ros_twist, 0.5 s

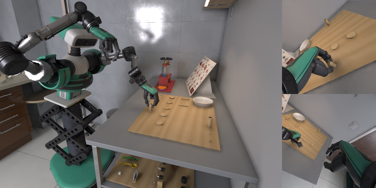R 468 -238 351, 6 0 -100, 100 1 6, 27, tips 14 26 124, 24 68 125, 7 68 125, -10 40 66, -22 39 60. L 608 -19 46, 1 0 -100, -100 0 -1, 16, tips 15 -32 125, 24 -63 126, 6 -63 126, -10 -40 66, -21 -39 60. Base. Camera 824 -885 447, -29 89 -35, 95 31 0

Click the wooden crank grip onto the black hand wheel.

right_twist: {linear: {x: 0.000, y: 0.000, z: 0.000}, angular: {x: 0.00, y: 0.00, z: 0.00}}
right_gripper: {position: 0.027}
right_thumb: {thumb_x: 0.000, thumb_y: 0.000, thumb_z: 0.000}
right_index: {index_x: 0.000, index_y: 0.000, index_z: 0.000}
right_middle: {middle_x: 0.000, middle_y: 0.000, middle_z: 0.000}
right_ring: {ring_x: 0.000, ring_y: 0.000, ring_z: 0.000}
right_little: {little_x: 0.000, little_y: 0.000, little_z: 0.000}
left_twist: {linear: {x: 0.000, y: 0.000, z: 0.000}, angular: {x: 0.00, y: 0.00, z: 0.00}}
left_gripper: {position: 0.000}
left_thumb: {thumb_x: 0.003, thumb_y: -0.024, thumb_z: -0.010}
left_index: {index_x: -0.003, index_y: 0.012, index_z: -0.004}
left_middle: {middle_x: -0.002, middle_y: 0.014, middle_z: -0.005}
left_ring: {ring_x: 0.001, ring_y: 0.000, ring_z: -0.010}
left_little: {little_x: 0.002, little_y: -0.001, little_z: -0.010}
cmd_vel: {linear: {x: 0.000, y: 0.000}, angular: {z: 0.000}}
